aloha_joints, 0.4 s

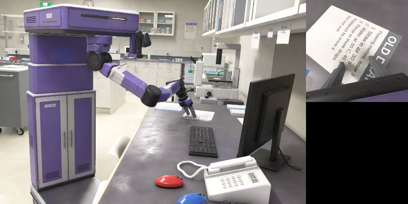R joints -27 61 -82 93 -137 74 38, 504 635 867, 10 50 -86, 98 -19 0, 69. Torso joints 420. Camera 1854 -824 1376, -76 62 -21, 62 78 5
[-0.464, 1.069, -1.433, 1.629, -2.394, 1.289, 0.661, 0.62, 0.420]

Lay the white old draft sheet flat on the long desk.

[-0.230, 1.022, -1.501, 1.841, -2.423, 1.368, 0.692, 0.62, 0.420]
